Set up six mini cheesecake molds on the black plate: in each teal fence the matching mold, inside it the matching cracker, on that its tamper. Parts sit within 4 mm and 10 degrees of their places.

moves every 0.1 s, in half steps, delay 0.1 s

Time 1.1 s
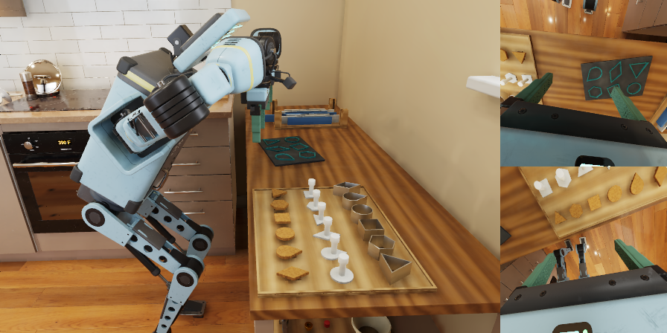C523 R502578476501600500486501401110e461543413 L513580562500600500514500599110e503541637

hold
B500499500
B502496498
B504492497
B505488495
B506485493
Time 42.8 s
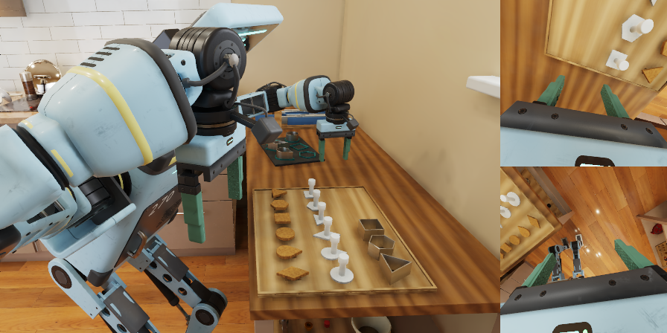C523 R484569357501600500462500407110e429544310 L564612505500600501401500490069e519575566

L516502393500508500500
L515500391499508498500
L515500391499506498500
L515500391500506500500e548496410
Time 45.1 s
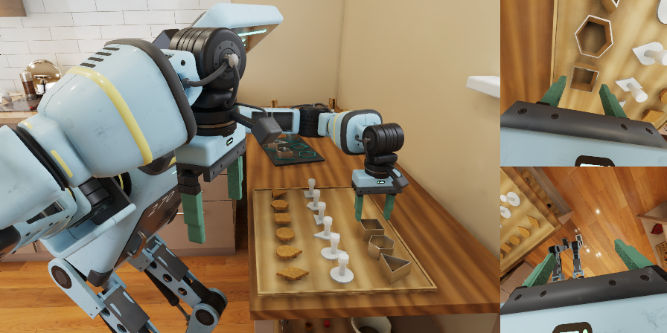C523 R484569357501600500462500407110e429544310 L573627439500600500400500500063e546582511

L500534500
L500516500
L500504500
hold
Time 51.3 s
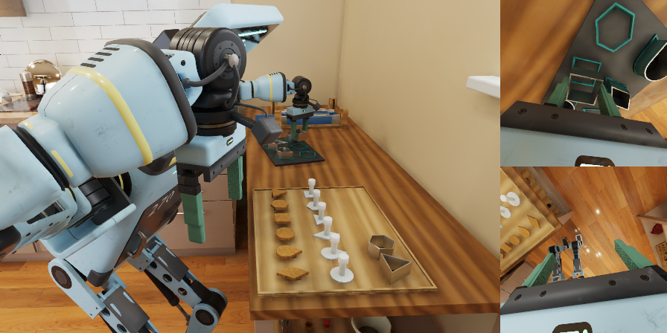C523 R484569357501600500462500407110e429544310 L550626605500600500415500448049e475573586

L503538497e504510500
L502524499
L498516501
hold
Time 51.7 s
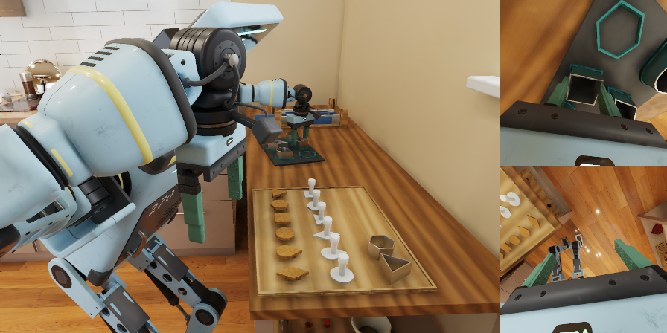C523 R484569357501600500462500407110e429544310 L551633604500600500415500448049e476574586

L500504500
hold
hold
L500498500500500500510
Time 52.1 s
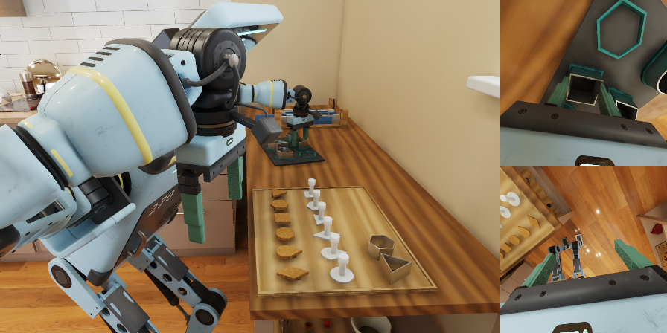C523 R484569357501600500462500407110e429544310 L551634604500600500415500448049e475574586

hold
L500500500
hold
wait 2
L500486500
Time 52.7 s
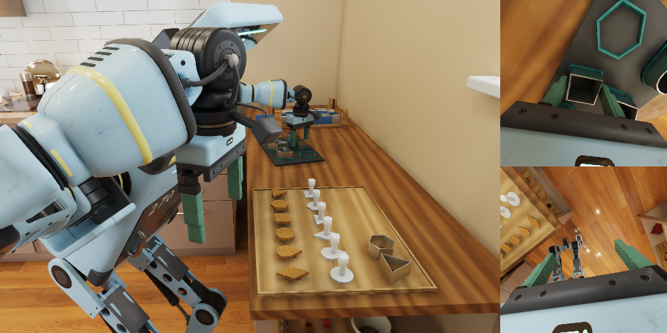C523 R484569357501600500462500407110e429544310 L551634604500600500415500448059e475574586

L501468497
L501440487
L504422471
L508424443e502500499
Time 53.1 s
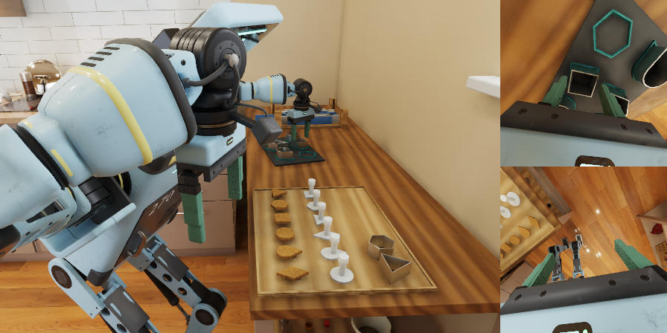C523 R484569357501600500462500407110e429544310 L551624602500600500415500448059e475573586

L513440418500500500513e510504498
L514462400e516500498
L515480391e520500496
L516490388e528502495
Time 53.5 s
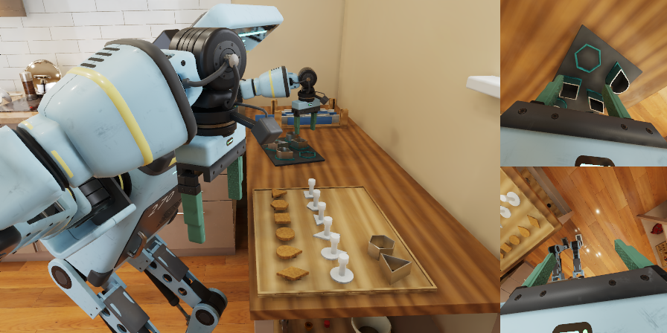C523 R484569357501600500462500407110e429544310 L553613584500600501415501448072e476573586

L514498387
L514500387
L514502387498502501500
L516500386
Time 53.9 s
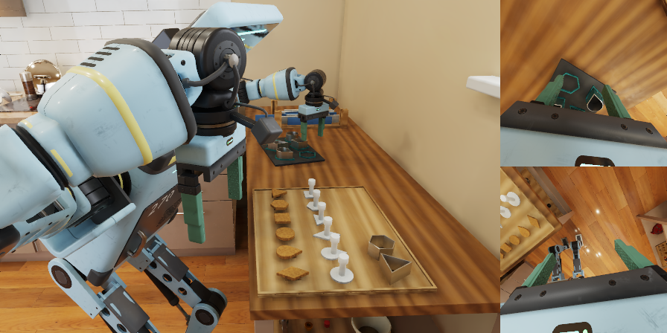C523 R484569357501600500462500407110e429544310 L556612559500600501414501448072e483573584

L516500388
L514500387
L514500387
L514500387
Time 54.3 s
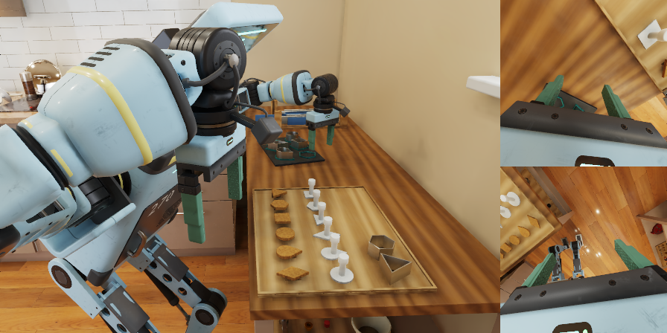C523 R484569357501600500462500407110e429544310 L559612535500600501414500449072e496573580

L514502389
L514500389
L516500386497502499500e575500445
L514500387e574494437
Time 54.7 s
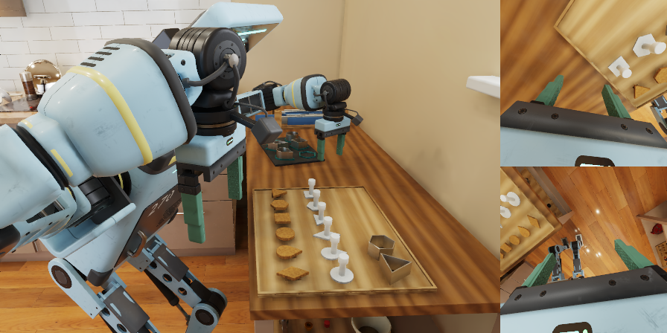C523 R484569357501600500462500407110e429544310 L562612508500600500414500449072e516574568

L514500387
L514500387
L514500389
L514500389
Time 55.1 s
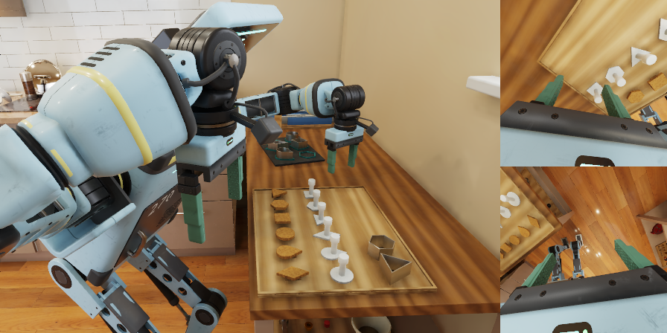C523 R484569357501600500462500407110e429544310 L565612486500600500414500449072e528574556

L514500387e554496408
L514500389e546490404
L514500389499502498500
L514502389
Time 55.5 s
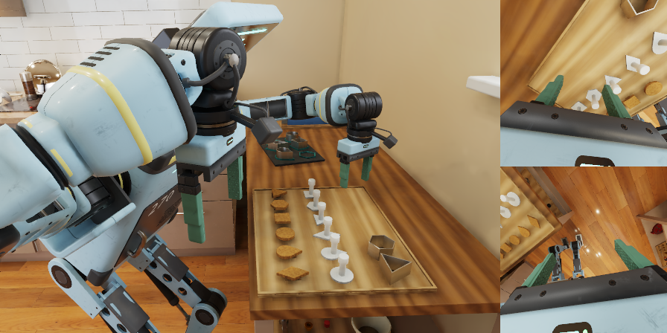C523 R484569357501600500462500407110e429544310 L568612462500600500414500449072e540573536

L514506389
L514508389
L513516392
L512528401
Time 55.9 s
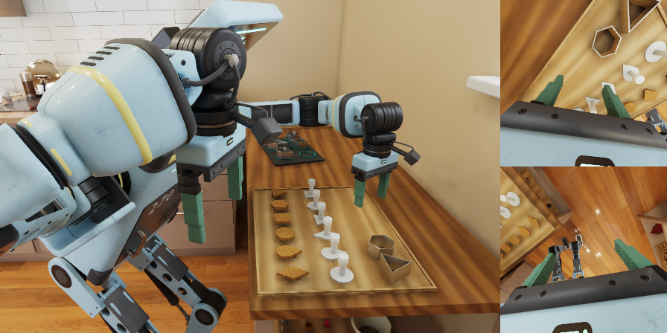C523 R484569357501600500462500407110e429544310 L571614438500600500413500450072e546573513

L510536416
L508532443
L505522468
L504512488
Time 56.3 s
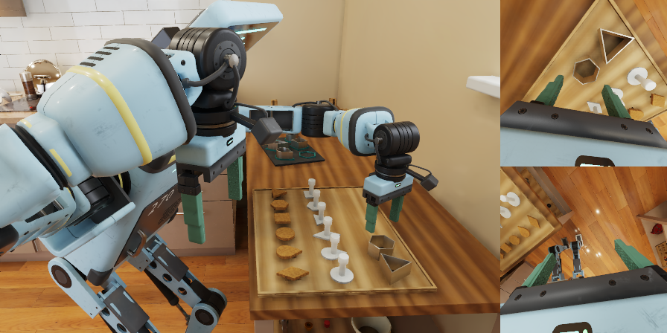C523 R484569357501600500462500407110e429544310 L573620422499600500413500450072e546575495

L503506497
hold
hold
hold
L501512497500500500494
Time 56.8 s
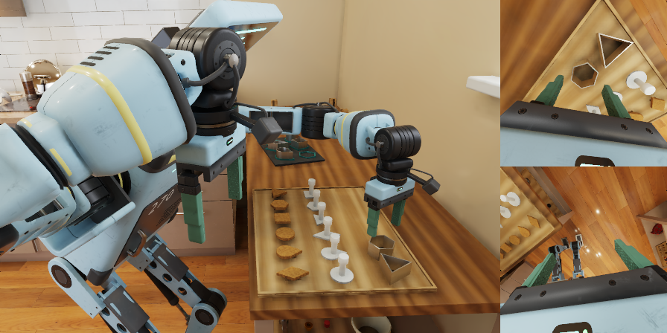C523 R484569357501600500462500407110e429544310 L573621421500600500413500450072e546576493

L503528497
L501548497
L499558498
L500550500
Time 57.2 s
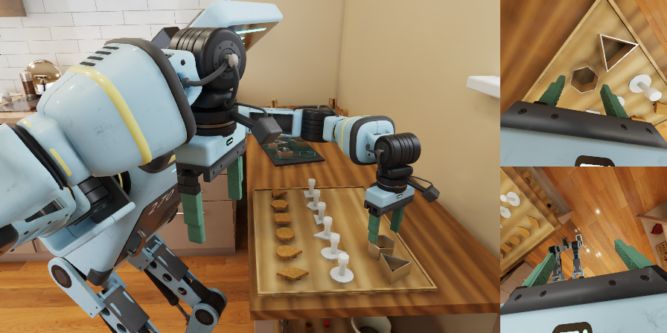C523 R484569357501600500462500407110e429544310 L573627420500600500413500450066e546579493

L500532500
L500516500
L500506500
hold
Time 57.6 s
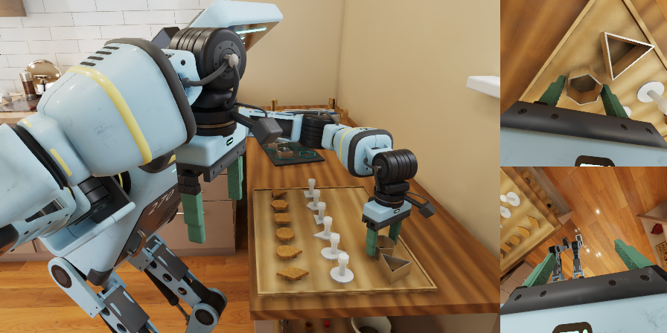C523 R484569357501600500462500407110e429544310 L573635420500600500413500450066e545583493

L500500500500500500480
hold
hold
hold
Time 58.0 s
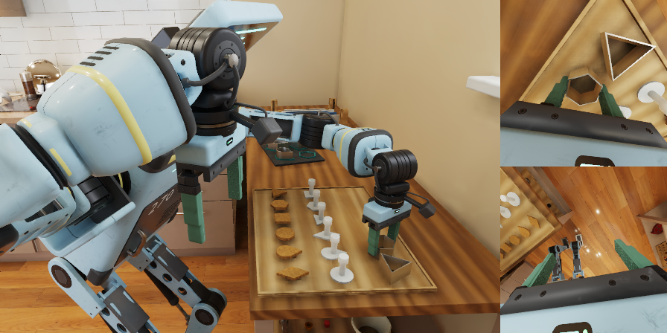C523 R484569357501600500462500407110e429544310 L573635420500600500413500450054e545583493

hold
hold
L500486500500500500490
L500466500
L500438504
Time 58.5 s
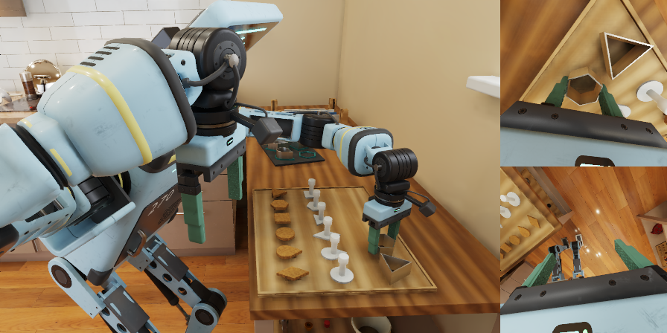C523 R484569357501600500462500407110e429544310 L573633420500600500413500450054e545582493

L498418516
L496412538
L493420563500498500500e506458558
L488440584500496500500e503470578
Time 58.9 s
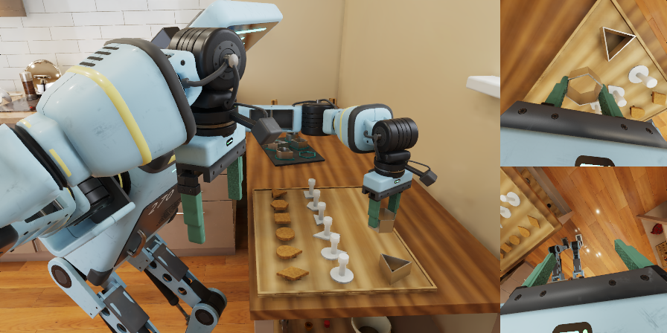C523 R484569357501600500462501407110e429544310 L573616426500600500413500450054e546575497

L486460600501494502500e496484598
L484480607501494502500
L486494611501492502500
L486498611501490502500
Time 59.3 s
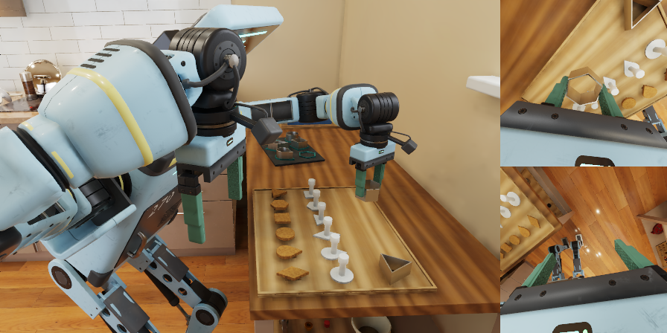C523 R484569357501600500462501407110e429545310 L570608448501600499415500447054e545571517

L484502612501490502500
L484502612501492502500
L484500612501492502500
L486500611501490502500
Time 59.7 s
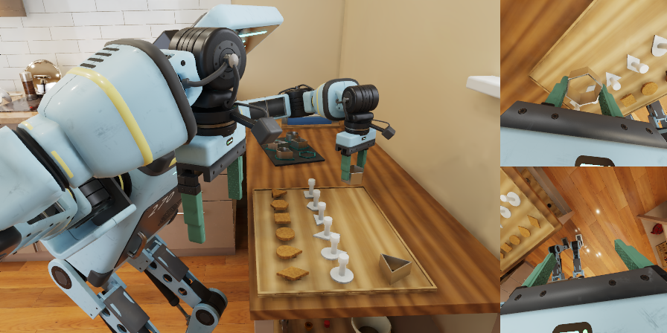C523 R484569357501600500462501407110e429545310 L566608472500600499419500441054e539572539

L486500611500490500500
L486500611502492499500e436496583
L484500612503492501500
L485500609501490502500
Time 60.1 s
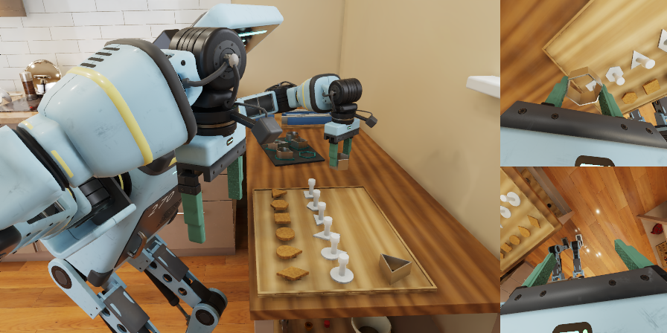C523 R484569357501600500462501407110e429544310 L563608496501600500424500435054e526573558

L485500609500490500500
L486498611500490500500
L485498609500490500500
L484500612501492502500
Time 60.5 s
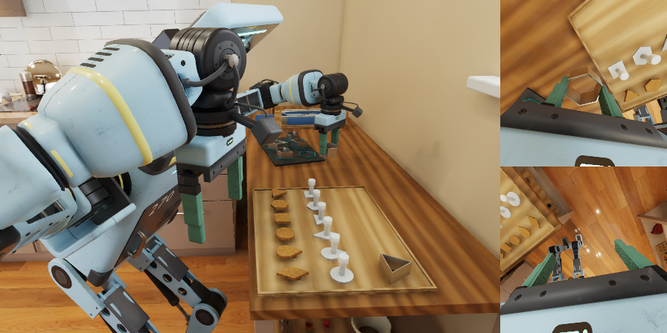C523 R484569357501600500462500407110e429544310 L560608520500600499429500430054e510573572

L484500612503492501500
L485500609502490499500
L485500609500490500500
L486500611500492500500e438502522
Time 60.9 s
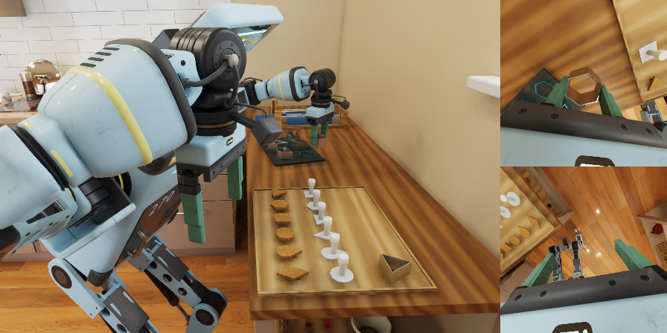C523 R484569357501600500462501407110e429544310 L556609547500600499434500425054e490573582

L486502611502494499500e446508517
L486512611503496501500
L484522607501496502500
L485534594
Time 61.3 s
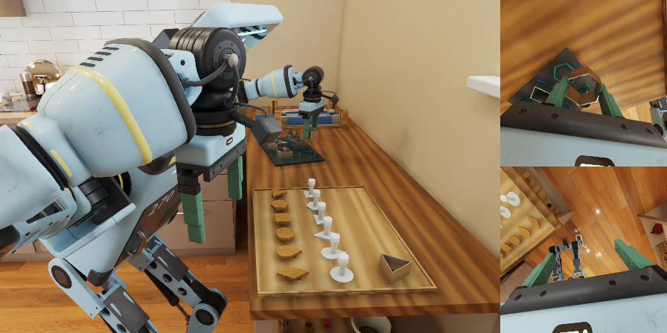C523 R484569357501600500462501407110e429544310 L554610568499600500437499423054e482573585

L488542580
L493536554502500499500
L496524529
L498516512
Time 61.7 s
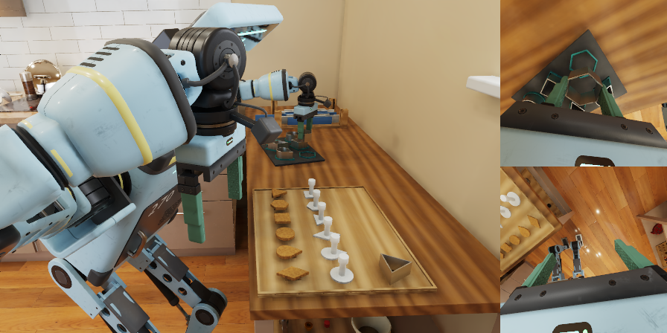C523 R484569357501600500462500407110e429544310 L552618582500600500437500422054e475573586

L499510503
L500506500
L500504500
hold
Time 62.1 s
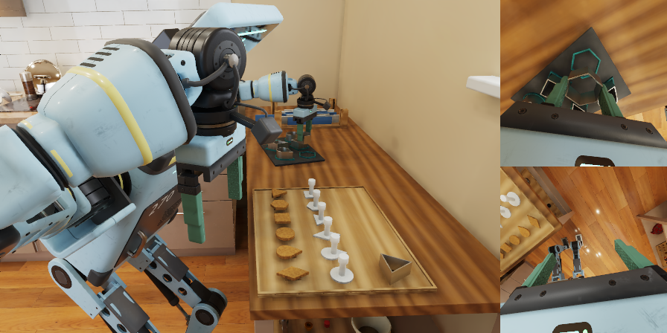C523 R484569357501600500462500407110e429544310 L552620583500600500437500422054e475573586

hold
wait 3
L506512493
L515524488
L518540485e516508498
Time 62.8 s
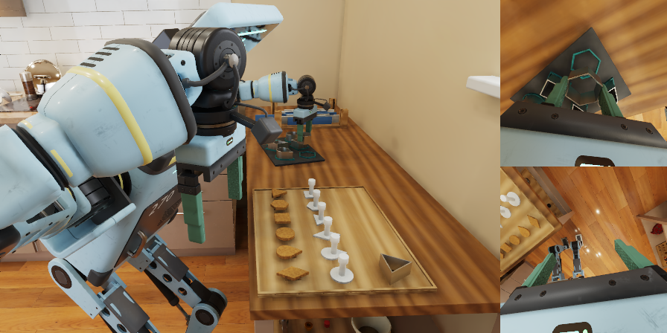C523 R484569357501600500462500407110e429544310 L552622582500600500437500422054e476573586

L516550487e516512498
L510546492e510504498
L503538497e500502500
L500528500
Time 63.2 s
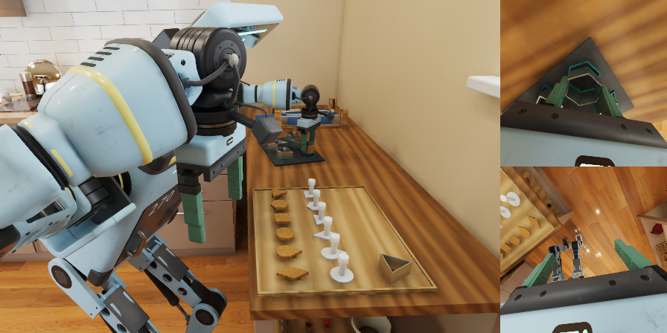C523 R484569357501600500462500407110e429544310 L555631580500600500437500422054e478574585

L500516500
hold
hold
L500500500500500500500
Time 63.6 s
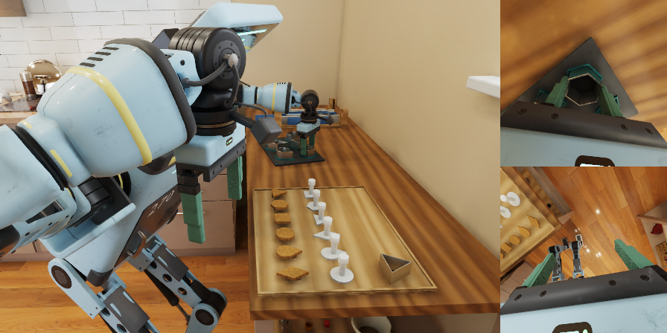C523 R484569357501600500462500407110e429544310 L555634580500600500438500422054e478574585

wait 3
L500500500500500500510
L500500500500500500509
hold
hold
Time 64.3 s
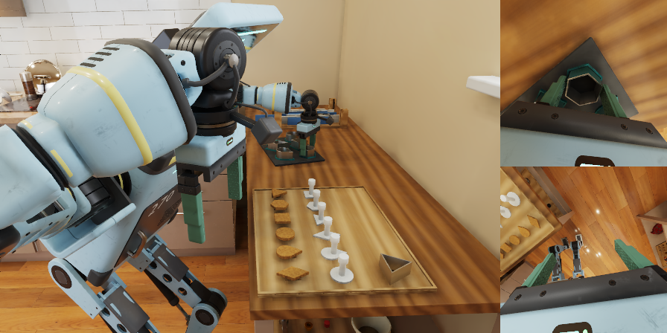C523 R484569357501600500462500407110e429544310 L555634580500600500438500422063e478574585

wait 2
L500488500
L499472498
L501446487
L502424473
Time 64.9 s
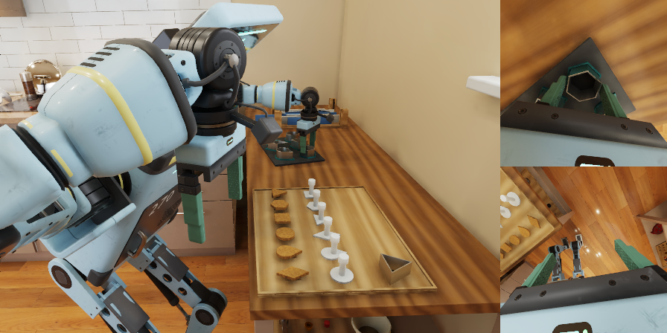C523 R484569357501600500462500407110e429544310 L555630580500600500438500422063e478574585

L507422448
L510436421501500502513
L511458403501498502500e538504492
L510476393e543506489
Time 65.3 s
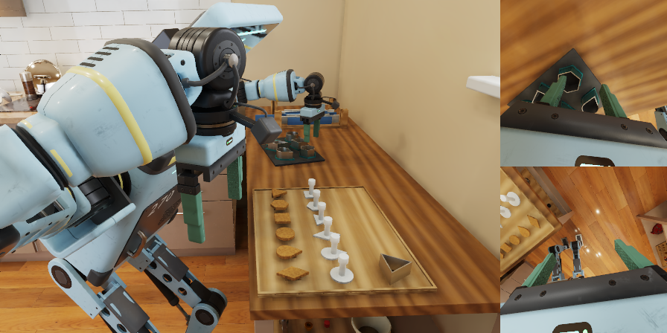C523 R484569357501600500462500407110e429544310 L557615567500600500438500422063e481573585

L511488390498498501500
L513496390498498501500
L512500388500496500500
L512502388500496500500
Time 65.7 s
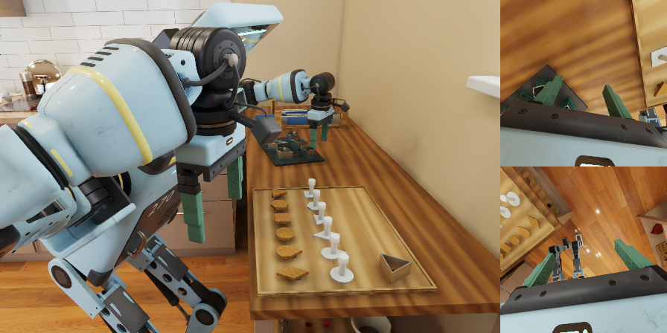C523 R484569357501600500462500407110e429544310 L559612543500600500439500421076e492573582

L510502389497496499500
L510500389497496499500
L510500389
L512500388500498500500e576496448
